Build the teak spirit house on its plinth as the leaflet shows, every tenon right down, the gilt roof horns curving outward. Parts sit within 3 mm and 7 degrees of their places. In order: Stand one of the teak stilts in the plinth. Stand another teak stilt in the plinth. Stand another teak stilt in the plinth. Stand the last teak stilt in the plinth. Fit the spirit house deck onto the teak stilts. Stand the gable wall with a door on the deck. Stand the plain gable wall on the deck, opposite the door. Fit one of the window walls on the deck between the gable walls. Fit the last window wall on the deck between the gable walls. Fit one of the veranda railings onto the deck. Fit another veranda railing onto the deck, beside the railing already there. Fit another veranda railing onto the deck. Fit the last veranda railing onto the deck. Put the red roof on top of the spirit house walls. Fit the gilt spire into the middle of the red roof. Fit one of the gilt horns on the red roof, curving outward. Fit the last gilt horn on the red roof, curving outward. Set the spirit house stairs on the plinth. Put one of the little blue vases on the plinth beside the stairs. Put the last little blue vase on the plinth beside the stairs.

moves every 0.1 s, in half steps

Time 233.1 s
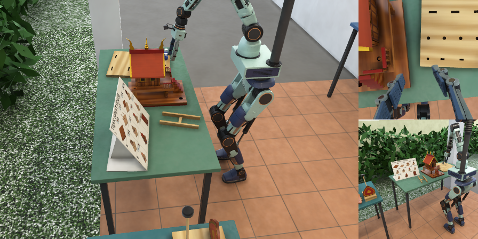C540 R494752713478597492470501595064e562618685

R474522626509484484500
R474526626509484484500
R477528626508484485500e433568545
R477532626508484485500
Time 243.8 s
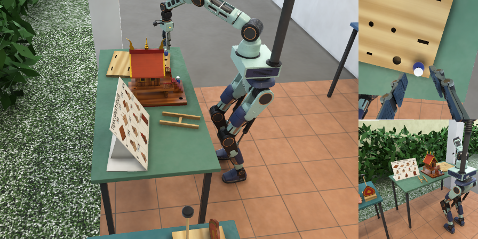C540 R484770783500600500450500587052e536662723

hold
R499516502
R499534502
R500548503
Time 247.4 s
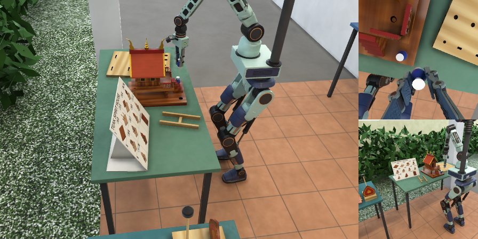C540 R509759698499600500439499579029e558621675

R526498379
R522500381e530492441
R519504381
R515508380
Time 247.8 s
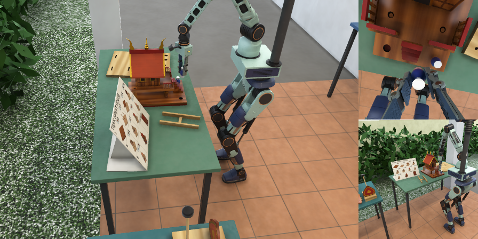C540 R513760671500600500439500579029e565619662

R508516379
R498528384
R489552410
R483572440
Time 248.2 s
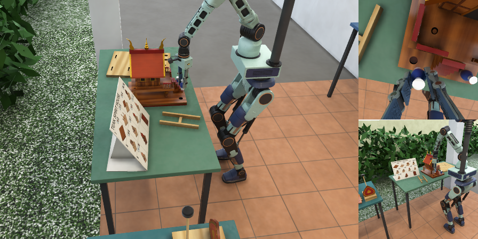C540 R513769649500600500439500579029e564625650

R487570470499500502500
R495552493e469534486
R499528502
hold
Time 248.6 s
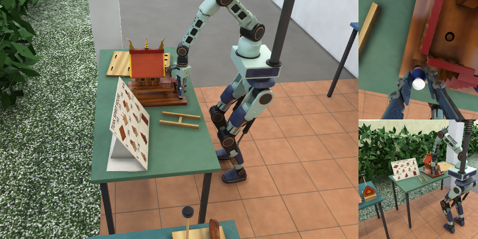C540 R512778646500600500439500579029e557633645

hold
R502500501
hold
R500504500
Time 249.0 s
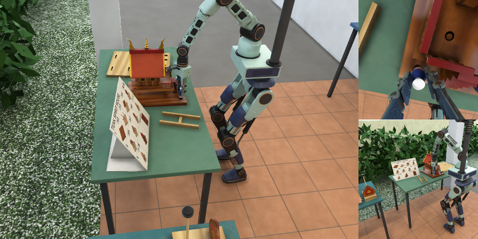C540 R512778646500600500439500579029e557633646

R500508497
R498510496501500498500
R500510497
R500512500
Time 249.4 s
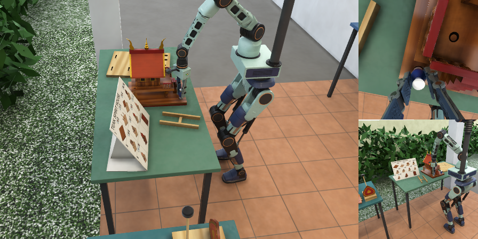C540 R512781646500600501439500579029e556634644

R500512500
R500510500
R500510500
R500510500
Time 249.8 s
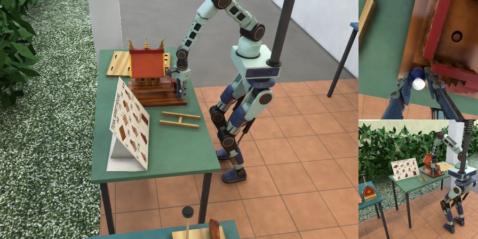C540 R512783646500600500439500579029e554636644

R500510500
R500510500
hold
hold
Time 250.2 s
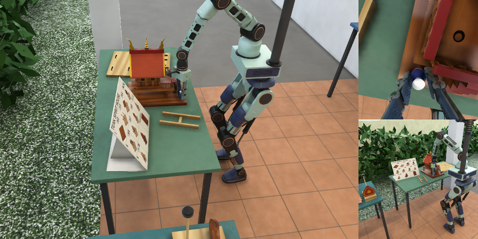C540 R512784646500600501439500579029e553637644

R500500500
hold
hold
hold
R500502500500500500522
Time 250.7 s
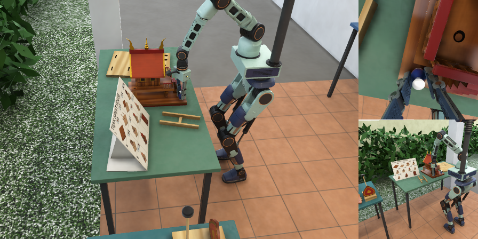C540 R512784646500600500439500579029e553637644

hold
hold
hold
hold
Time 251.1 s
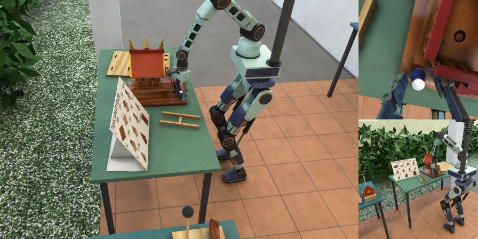C540 R512784646500600500439500579052e553637644

hold
R499498502
R499488502
R500476500
R503448500
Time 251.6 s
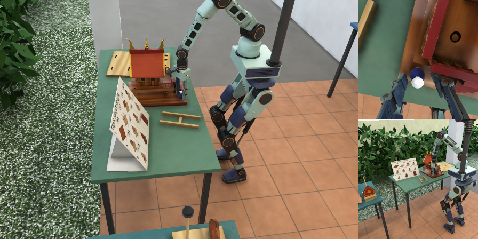C540 R511782646500600500439500579052e555635645

R509424505
R543426530
R579444556
R598462570
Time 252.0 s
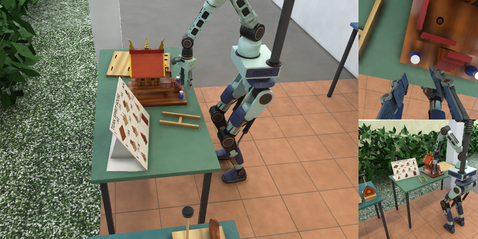C540 R518768650500600500439500579052e567622651

R599474572
R579486556
R555492538
R530496521
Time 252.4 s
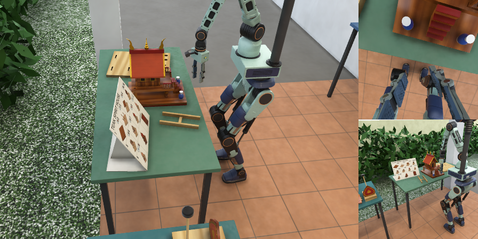C540 R537762664499600500439500579052e576613662

hold
hold
R500502500
hold
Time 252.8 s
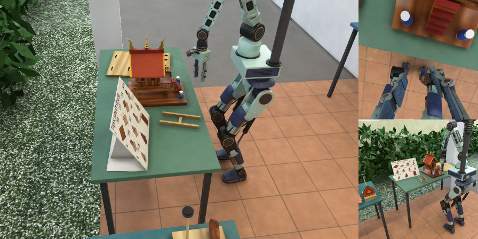C540 R539762665500600500439500579052e577613662

hold
hold
hold
hold
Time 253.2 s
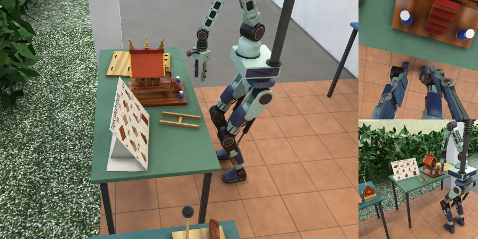C540 R539762665500600501439500579052e577613662

hold
hold
hold
hold
